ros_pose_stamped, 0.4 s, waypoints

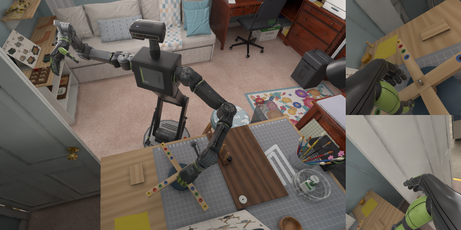R 372 -336 1386, 40 77 -49, 84 -52 -13, 96, tips 15 -12 123, 21 106 124, 4 106 125, -13 107 122, -28 104 102. L 539 399 971, -2 -7 -100, -80 60 -3, 44, tips 15 -17 125, 21 -77 126, 4 -76 125, -13 -77 122, -28 -78 109. Base. Camera 854 493 1970, -54 -26 -80, -39 92 -3
right_pose: {position: {x: 0.3717, y: -0.3359, z: 1.3861}, orientation: {x: -0.769, y: -0.391, z: -0.412, w: 0.292}}
right_gripper: {position: 0.0960}
right_thumb: {thumb_x: 0.0149, thumb_y: -0.0120, thumb_z: 0.1231}
right_index: {index_x: 0.0211, index_y: 0.1056, index_z: 0.1242}
right_middle: {middle_x: 0.0039, middle_y: 0.1063, middle_z: 0.1253}
right_ring: {ring_x: -0.0125, ring_y: 0.1067, ring_z: 0.1216}
right_little: {little_x: -0.0281, little_y: 0.1044, little_z: 0.1022}
left_pose: {position: {x: 0.5386, y: 0.3993, z: 0.9714}, orientation: {x: 0.448, y: -0.893, z: 0.027, w: 0.025}}
left_gripper: {position: 0.0443}
left_thumb: {thumb_x: 0.0150, thumb_y: -0.0170, thumb_z: 0.1245}
left_index: {index_x: 0.0209, index_y: -0.0766, index_z: 0.1257}
left_middle: {middle_x: 0.0035, middle_y: -0.0761, middle_z: 0.1253}
left_ring: {ring_x: -0.0127, ring_y: -0.0770, ring_z: 0.1216}
left_little: {little_x: -0.0278, little_y: -0.0784, little_z: 0.1093}
base: {forward: 0.0000, left: 0.0000, turn_left: 0.000}

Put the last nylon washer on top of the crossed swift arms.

right_pose: {position: {x: 0.3718, y: -0.3357, z: 1.3862}, orientation: {x: -0.769, y: -0.392, z: -0.412, w: 0.292}}
left_pose: {position: {x: 0.5387, y: 0.4000, z: 0.9742}, orientation: {x: 0.448, y: -0.893, z: 0.027, w: 0.025}}
left_gripper: {position: 0.0485}
left_thumb: {thumb_x: 0.0150, thumb_y: -0.0100, thumb_z: 0.1255}
left_index: {index_x: 0.0199, index_y: -0.0846, index_z: 0.1267}
left_middle: {middle_x: 0.0045, middle_y: -0.0661, middle_z: 0.1203}
left_ring: {ring_x: -0.0127, ring_y: -0.0710, ring_z: 0.1196}
left_little: {little_x: -0.0276, little_y: -0.0781, little_z: 0.1090}
base: {forward: 0.0000, left: 0.0001, turn_left: 0.000}
